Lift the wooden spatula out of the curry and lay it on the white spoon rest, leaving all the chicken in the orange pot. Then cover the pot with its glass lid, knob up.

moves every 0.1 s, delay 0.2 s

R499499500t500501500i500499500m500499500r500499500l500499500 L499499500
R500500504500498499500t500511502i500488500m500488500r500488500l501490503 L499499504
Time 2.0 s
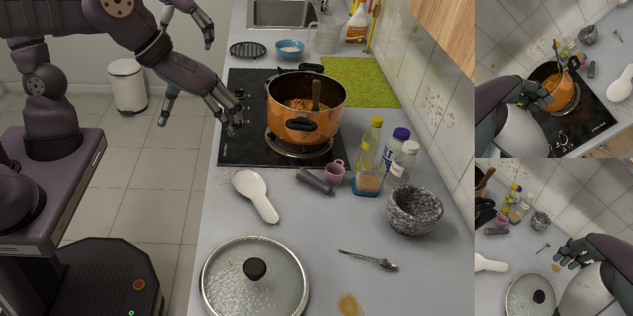C541 R481601394500600500600500496115t515476637i521609641m504609641r487610636l472611618e366548363 L463605491500600500400500504114t515524637i521391641m504391641r487390636l472389618e346549513

R503501509500495499500t500513502l501488502 L499499511
R506503517500490498500t500516501i500489500m500488500r500488500l500486501 L500499521
R510504525500486497500t500513500i500488500m500488500r500488500l500489500 L500499529
R513506533500482495500t500512500i500488500m500488500r500488500l500489500 L500500533
R516507538500480494500t500512500i500488500m500488500r500488500l500488500 L500500532
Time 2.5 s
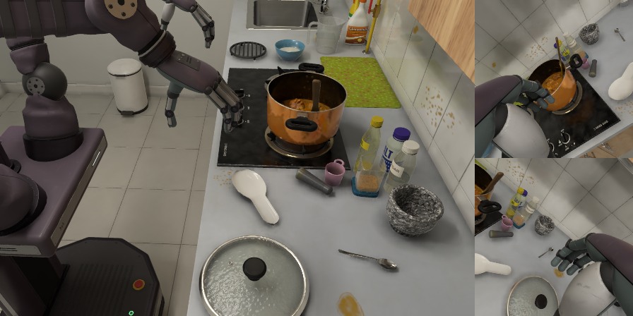C541 R482602397501600500600499503088t515493640i521595641m504595641r487595636l473595621e367548364 L463605495500600500400500504114t515524637i521391641m504391641r487390636l472389618e346549514

R517508541500478493500t500511500i500488500m500488500r500488500l500489500 L500500528
R518508543500477492500t500502500i500498500m500499500r500495500l500497500 L500499522
R518508544500477491500t500511500i500494499m500498499r500496500l500499500 L499499515
R518508544500478490500t500499500i500496500m500495500r500497500l500498500
R518507544500479489500t500499500m500495500
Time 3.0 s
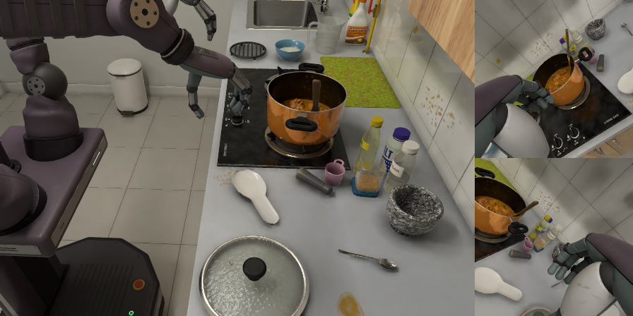C541 R490605414510599501594490533059t515507640i521580641m504581641r488579636l473581621e374548367 L464605507500600500400500504114t515524637i521391641m504391641r487390636l472389618e346550514

R518507544500479488500t500496500m500500501r500498500
R519507545500480487500t501513499i500493499m500498499
R519507546500480485500t500501500i500499500m500499500
R519506546500481484500t500506499i500496499m500496499
R518506545500482483500t499494500i500503500m500499500
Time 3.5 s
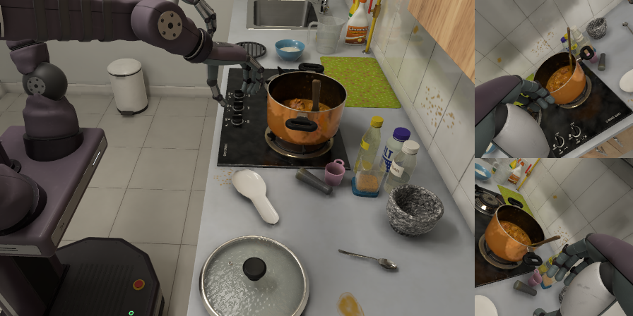C541 R499608431524597505579478558049t515511640i521573640m504576641r488575636l473578621e384549372 L464605508500600500400500504114t515524637i521391641m504391641r487390636l472389618e345550514

R519505545500484482500
R519505545499485481500
R519505545499486480500
R519506544499487479500
R520506542499489478500
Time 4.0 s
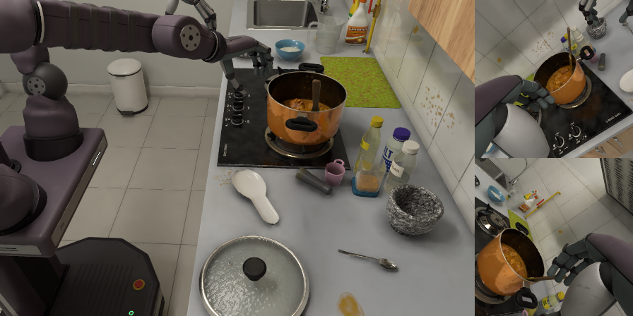C541 R510611453546588513551461577050t515510639i521574640m504574640r488575636l473578621e394552377 L464605508500600500400500504114t515524637i521391641m504391641r487390636l472389618e345550514

R520506540498492477500
R520506537498494476500
R520506534497496476500
R520507530496499476500
R519509527495502476500
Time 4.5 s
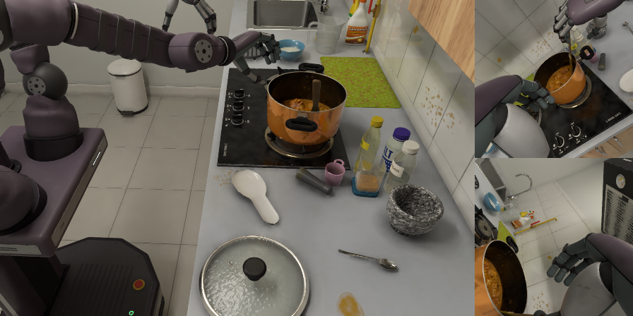C541 R520613471570569519526451584050t515509639i521574640m504574640r488575636l473578621e399554396 L464605509500600500400500504114t515524637i521391641m504391641r487390636l472389618e345550514

R517510524494504476500
R516511520493506477500
R514513515491508478500
R513515510490510479500
R510517506489512481500
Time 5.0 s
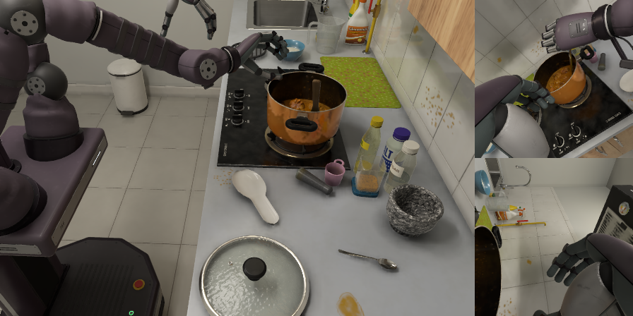C541 R529616481589544511512453587050t515509639i521574640m504574640r488575636l473578621e400561420 L464605509500600500400500504114t515524637i521391641m504391641r487390636l472389618e345550514

R508518503488514483500
R505519500487515485500
R503521498486515486500
R502521495486515488500
R502522493487515490500
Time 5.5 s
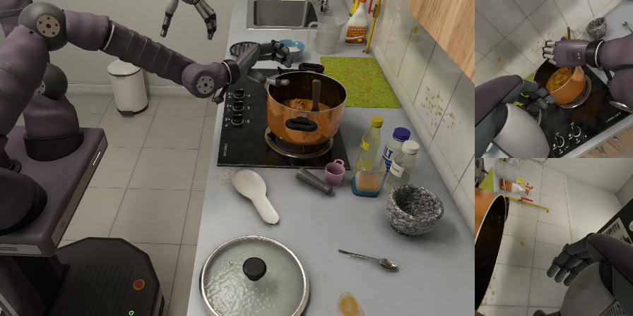C541 R534623483597519489517465592050t515509639i521574640m504574640r488575636l473578621e398575444 L464605509500600500400500504114t515524637i521391641m504391641r487390636l472389618e345550514

R508520491489513492500
R517517490493509495500
R524513489496505497500
R524509489
R516505492
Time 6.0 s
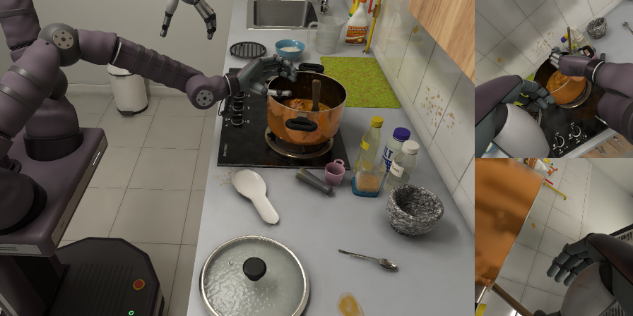C541 R537630479595504470530476593050t515509639i521574640m504574640r488575636l473578621e396591458 L464605509500600500400500504114t515524637i521391641m504391641r487390636l472389618e345550514

R508502496
hold
hold
hold
hold
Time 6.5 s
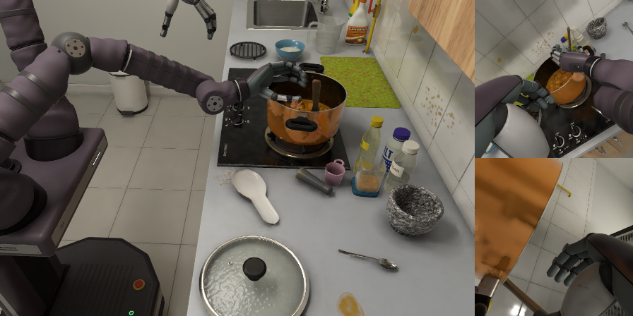C541 R544632477595503469531477592050t515509639i521574640m504574640r488575636l473578621e402596457 L464605509500600500400500504114t515524637i521391641m504391641r487390636l472389618e345550514

hold
R498498498 L499498498
R498497497 L498498497
hold
R498498498
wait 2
R506498496500499500500t500502500r500498500l500497500
R514498493t501508500i500496500m500498500
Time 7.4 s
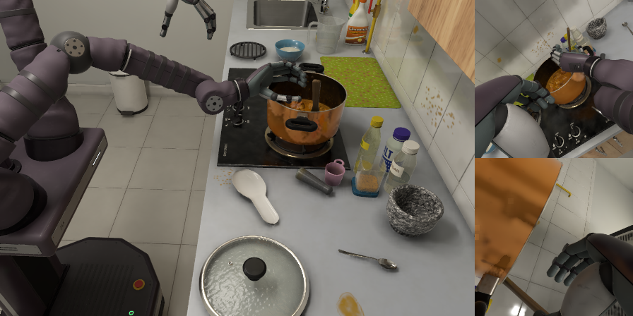C541 R544632476595503469531477592050t515509639i521574640m504574640r488575636l473578621e401596457 L464605508500600500400500504114t515524637i521391641m504391641r487390636l472389618e345550514

R522498490500499500500t500503500i500499500m500499500l500498500
R524499490t500508499i500496499m500498499
R522499491t500497500i500501500m500500501
R518499493m500500501
R511499495i500502501
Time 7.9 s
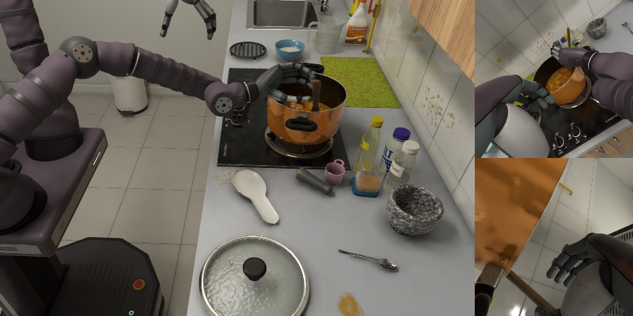C541 R550632474595503470530477593042t515515639i521571640m504572640r488573636l473576621e407598454 L464605508500600500400500504114t515524637i521391641m504391641r487390636l472389618e345550514

hold
hold
hold
R497499498
R495499498
R495499498
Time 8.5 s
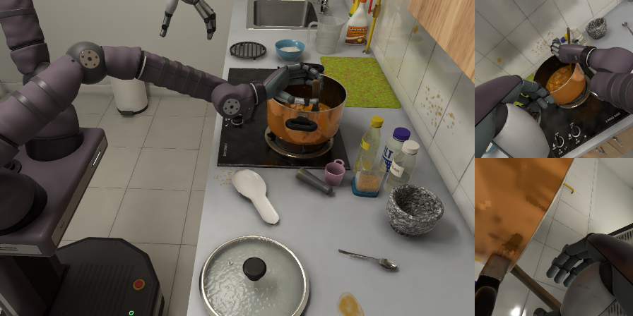C541 R555632472595503470530477593046t515512639i521573641m504572641r488573636l473576621e411600452 L464605508500600500400500504114t515524637i521391641m504391641r487390636l472389618e345550514

R496499498
hold
L499499499
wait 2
Rt500505500i500495500m500495500r500495500l500495500
hold
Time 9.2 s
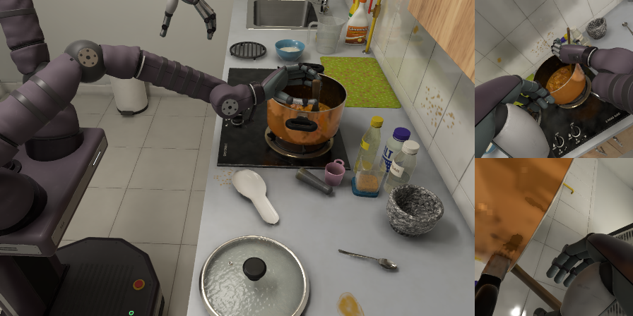C541 R554632472595503470530477593046t515512639i521573641m504572641r488573636l473576621e410599453 L464605508500600500400500504114t515524637i521391641m504391641r487390636l472389618e345550514

Rt500505500i500495500m500495500r500495500l500495500
Rt500504500i500495500m500495500r500495500l500495500
Rt500503500i500495500m500495500r500495500l500495500
Rt500504500i500495500m500495500r500495500l500495500
Rt500504500i500495500m500495500r500495500l500495500
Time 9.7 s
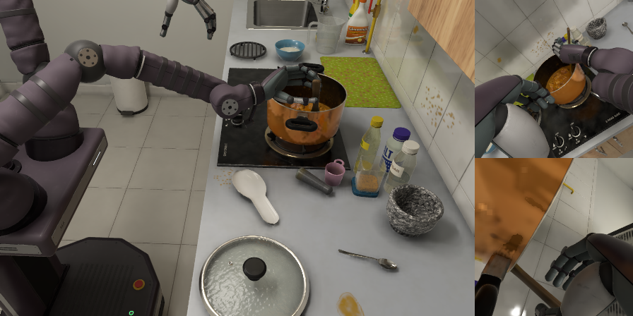C541 R554632472595503470530477593032t515518639i521565641m504565641r488566636l473568621e410599453 L464605508500600500400500504114t515524637i521391641m504391641r487390636l472389618e345550514

Rt500504500i500495500m500495500r500495500l500495500
Rt499504500i500495500m500495500r500495500l500495500
Rt499504500i500495500m500495500r500495500l500495500
Rt500504500i500495500m500494500r500495500l500495500
Rt500505500i500495500m500494500r500495500l500494500
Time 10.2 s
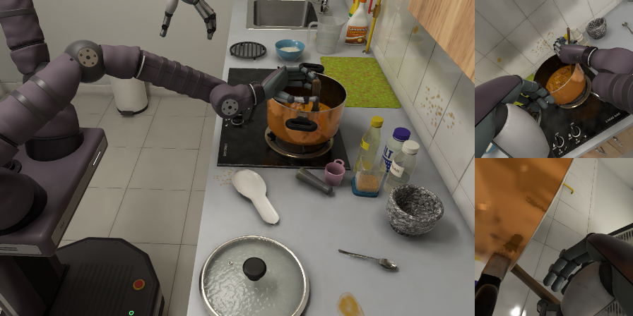C541 R554632472595503470530477593018t515524640i521557641m504557641r488557636l473560621e410599453 L464605508500600500400500504114t515524637i521391641m504391641r487390636l472389618e345550514

Rt500505500i500495500m500494500r500495500l500494500
Rt500505500i500494500m500494500r500495500l500494500
Rt500506498i500496498m500499499r500494500l500495500
Rt502519494i499491495m500497497
Rt503531488i498485492m500494495
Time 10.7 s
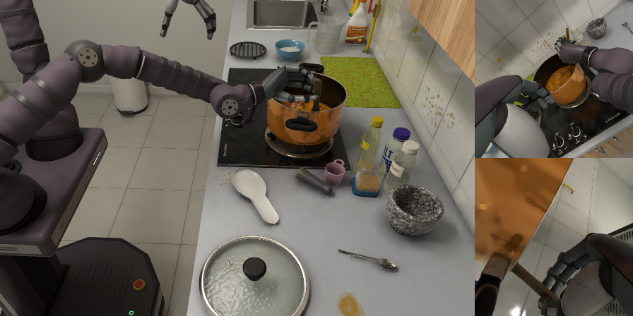C541 R554632472595503470530477593007t515528640i521551642m504548642r488549636l473550621e410599453 L464605508500600500400500504114t515524637i521391641m504391641r487390636l472389618e345550514

Rt503532487i498483491m500492495r501495497
Ri498481491m501490496r501494497l500498500
hold
Rr501496498
Rt501532487r501496498
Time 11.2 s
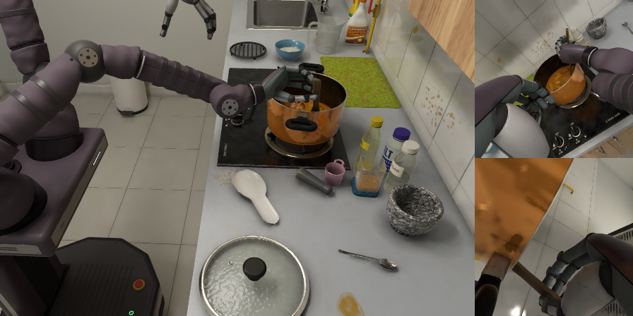C541 R554632472595503470530477593004t516531639i523551641m504548640r487546636l473547621e410599453 L464605508500600500400500504114t515524637i521391641m504391641r487390636l472389618e345550514

hold
hold
R498491498
R498482497
R497472495
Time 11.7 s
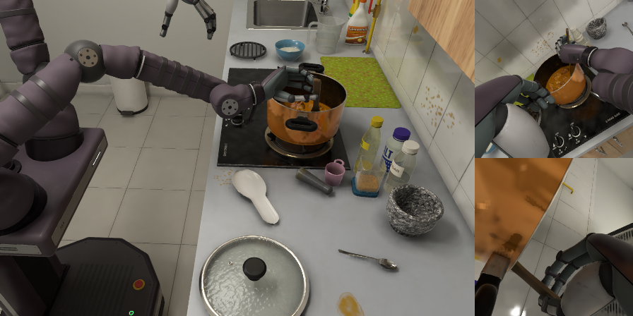C541 R554632472595503470530477593004t517531639i524551641m505548641r488546636l473546621e410599453 L464605508500600500400500504114t515524637i521391641m504391641r487390636l472389618e345550514

R496467494
R495460493
R493454492502500500500i495481490
R485451491507499502500
R476454491513497505500
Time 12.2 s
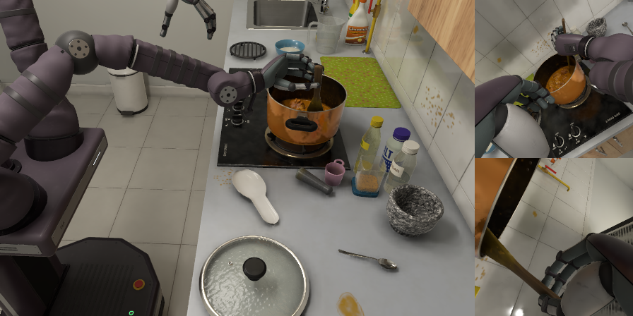C541 R553622471595503470530478593004t517531639i524550641m505548641r487546636l473546621e408593451 L464605508500600500400500504114t515524637i521391641m504391641r487390636l472389618e345550514

R471464493516496506500
R470474493517496507500
R474484495515497506500
R478489495513497505500
R483493495510498504500
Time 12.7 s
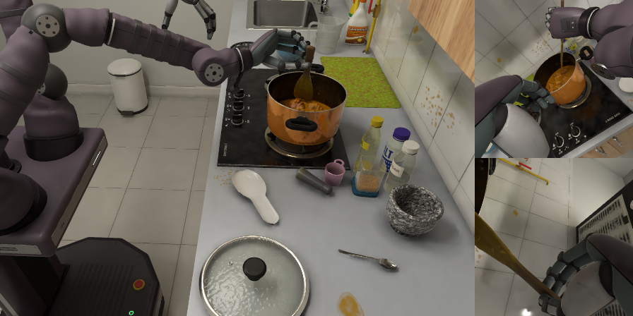C541 R544606468596513475528464589004t516531639i522551641m505548641r487546636l473546621e399575443 L464604508500600500400500504114t515524637i521391641m504391641r487390636l472389618e345550514

R487495495508498503500
hold
R495498498
hold
hold
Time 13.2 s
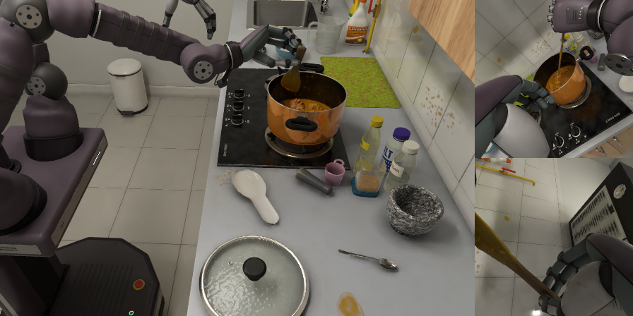C541 R538603467596522481528453584004t516531639i522551641m505548641r487546636l473546621e395567436 L464604508500600500400500504114t515524637i521391641m504391641r487390636l472389618e345550514

hold
hold
hold
hold
hold
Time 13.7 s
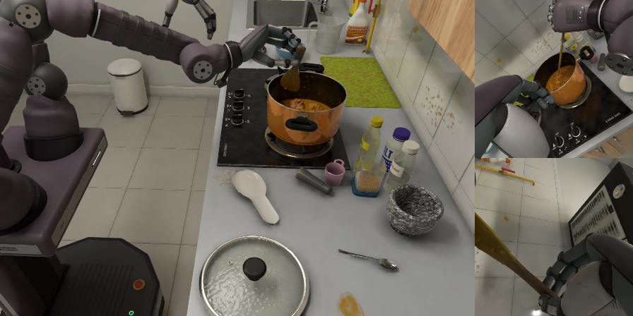C541 R537603467596522481528453584004t516531639i522551641m505548641r487546636l473546621e395567436 L464605508500600500400500504114t515524637i521391641m504391641r487390636l472389618e345550514

hold
hold
Rt500531487i497480490m500491495r501495497
hold
hold
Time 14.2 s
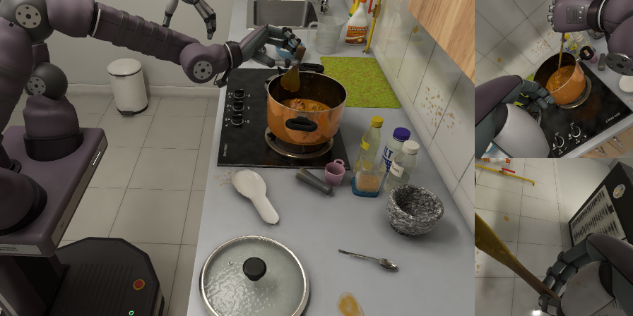C541 R537603467596522481528453584004t516531639i522551641m505548641r487546636l473546621e395567436 L464605508500600500400500504114t515524637i521391641m504391641r487390636l472389618e345550514

hold
hold
hold
hold
hold
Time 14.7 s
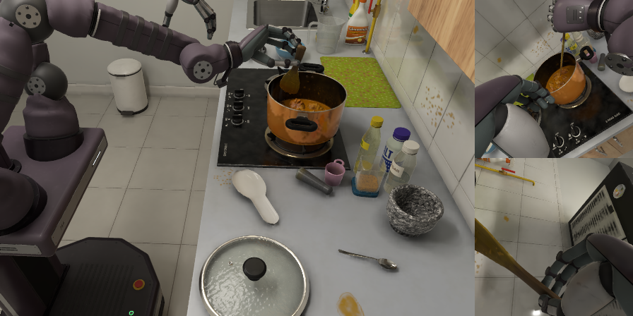C541 R537603467596522481528453584004t516530639i524550641m504548640r487546636l473546621e395567436 L464605508500600500400500504114t515524637i521391641m504391641r487390636l472389618e345550514

hold
hold
hold
hold
hold
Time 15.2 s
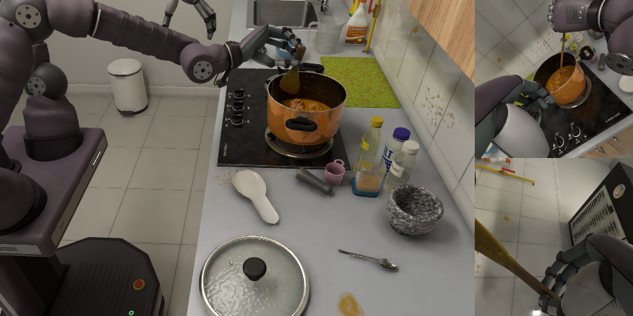C541 R537603467596522481528453584004t516530639i524550641m504548640r487546636l473546621e395567436 L464605508500600500400500504114t515524637i521391641m504391641r487390636l472389618e345550514

hold
hold
hold
Rt500532487i495480489
hold
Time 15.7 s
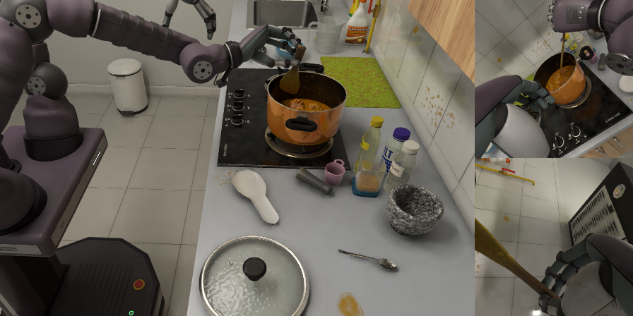C541 R537603467596522481528453584004t516530639i524550641m504548640r487546636l473546621e395567436 L464605508500600500400500504114t515524637i521391641m504391641r487390636l472389618e345550514

hold
hold
hold
hold
hold
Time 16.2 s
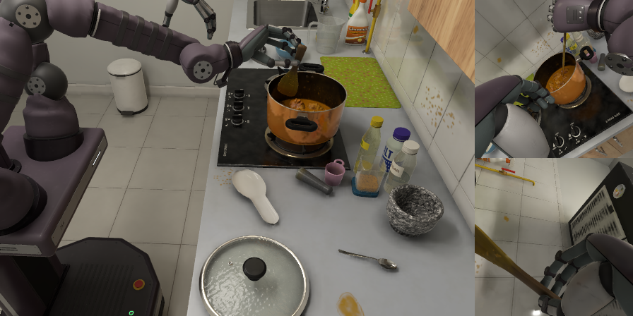C541 R537603467596522481528453584004t516530639i525549640m504548640r487546636l473546621e395567436 L464605508500600500400500504114t515524637i521391641m504391641r487390636l472389618e345550514

hold
R497498491503499502500
R494497482506498503500i494480489m500492496r502494497
R490496469510497506500
R487498460512496507500
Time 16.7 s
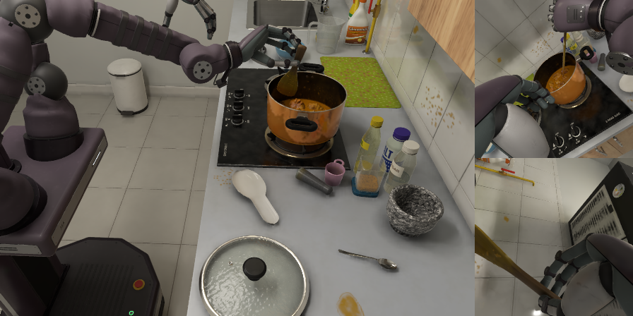C541 R537603467596523481528453584004t516530639i525549640m504548640r487546636l473546621e395567436 L464605508500600500400500504114t515524637i521391641m504391641r487390636l472389618e345550514

R484504452515495510500i500482492r500497499
R484512447517495511500
R485523447518494512500
R487534449517494512500
R490544454516494512500
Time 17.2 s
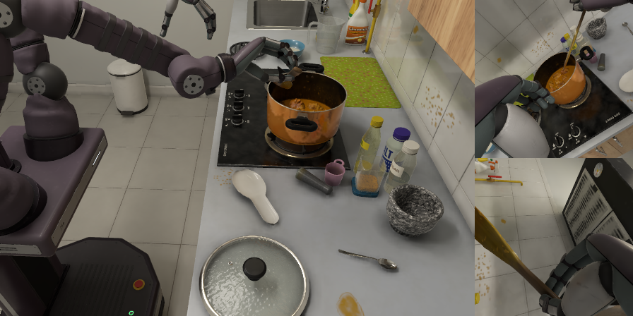C541 R532606448592538493530440574004t515531639i517551641m503548640r488544635l473546621e395556416 L464604508500600500400500504114t515524637i521391641m504391641r487390636l472389618e345550514

R492550458515495512500
R494553461514495512500
R496554462514495512500e527514478
R497555463514495512500
R498556464514495513500
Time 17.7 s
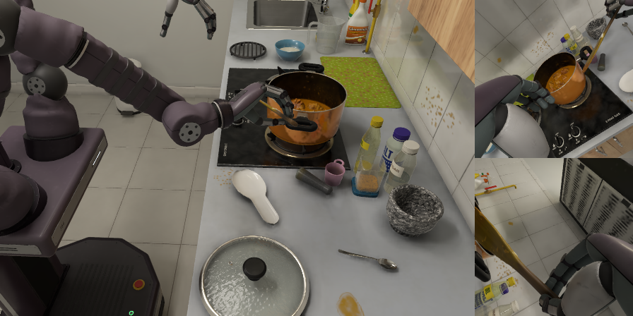C541 R528626431584553510536430562004t515531639i517551641m503548640r488544635l473546621e401556398 L464604508500600500400500504114t515524637i521391641m504391641r487390636l472389618e345550514

R498556464513495513500
R498556463513495513500
R499556464513495513500t500532487i502481490m501492495
R500556465513496513500
R500553468512496512500e532535480
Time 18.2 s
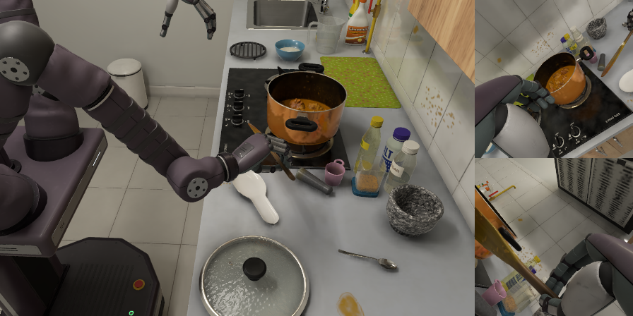C541 R527651417572564527545427551004t515531639i517551641m503548640r488544635l473546621e414564388 L464604508500600500400500504114t515524637i521391641m504391641r487390636l472389618e345550514

R500550472511496511500e529535483
R500543478509497509500
R501537484508497507500
R501529492506498505500
R501522497
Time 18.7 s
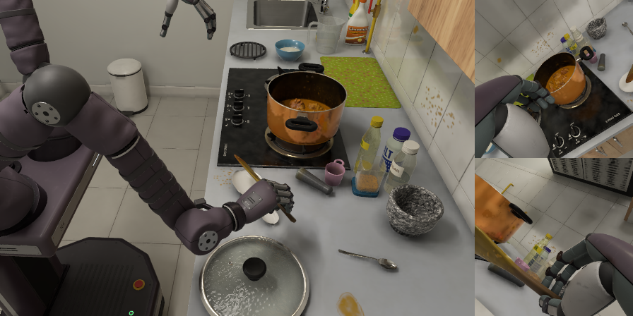C541 R526673406559569542555428542004t515530639i523549640m504548640r487547636l473546621e427578380 L464604508500600500400500504114t515524637i521391641m504391641r487390636l472389618e345550514

R500512501
hold
hold
R500499500i496481491m501492496r501494497
hold
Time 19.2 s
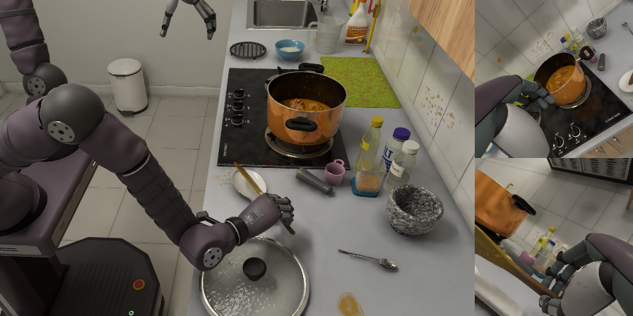C541 R527680405556569545557428540004t515530639i523549640m504548640r487547636l473546621e432586378 L464604508500600500400500504114t515524637i521391641m504391641r487390636l472389618e345550514

hold
R499504500500502500500
R498509500500504499500t501534486i493483490
R498513501500506498500
R498515501500506498500i492482490m500493497r502493496
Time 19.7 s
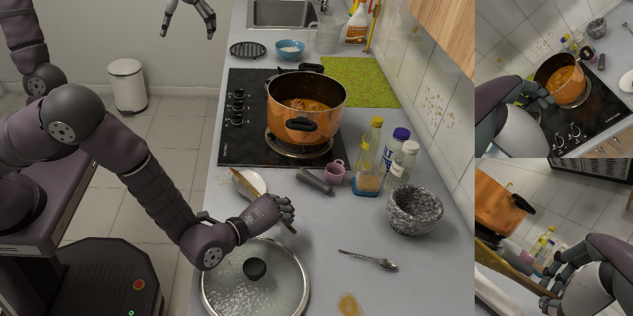C541 R527681405557569545557428539004t514529640i526547640m505548640r487547636l473546621e432586378 L464604508500600500400500504114t515524637i521391641m504391641r487390636l472389618e345550514

R498514500
R498512500500502499500t503536485i494484491
R499508500t505535486i500485493r501496498
hold
hold
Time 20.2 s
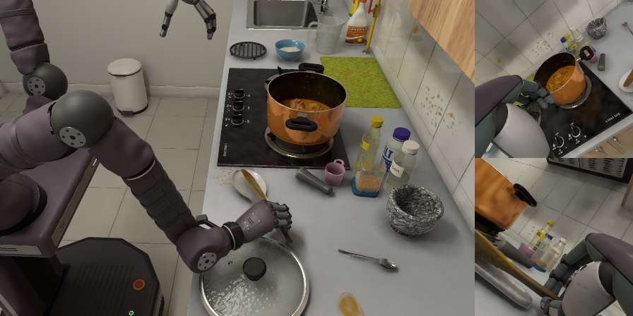C541 R527687405561568541558427536004t512529639i517548640m504548640r488546635l473546621e434589379 L464604508500600500400500504114t515524637i521391641m504391641r487390636l472389618e345550514

Rt504534486i499483491m500492496
hold
hold
Rt504534486i496482490
hold
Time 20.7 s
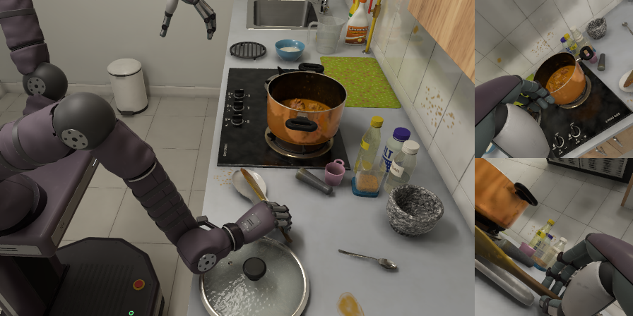C541 R527688405561568541558426535004t514530639i522549640m504548641r488546635l473546621e435590379 L464604508500600500400500504114t515524637i521391641m504391641r487390636l472389618e345550514

R499499500i500483491r500497498
Ri504485493m501492495r500499499
R499499501i502483492
Rt501532486i498481490
hold
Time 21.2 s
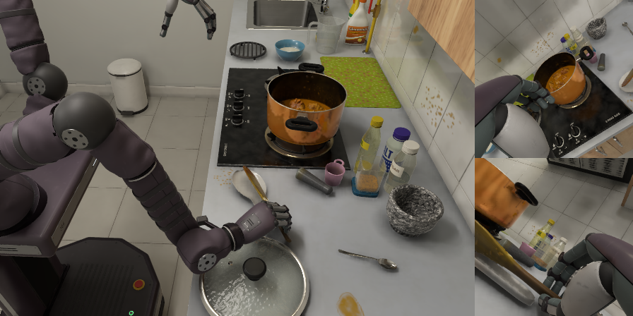C541 R527688405561568541558426536004t517531639i521550640m504548641r488546635l473546621e435590379 L464604508500600500400500504114t515524637i521391641m504391641r487390636l472389618e345550514

Rt500532487i501482491
hold
R499498499500499500500
R500496498501496499500i497481490
R500495497501493498500
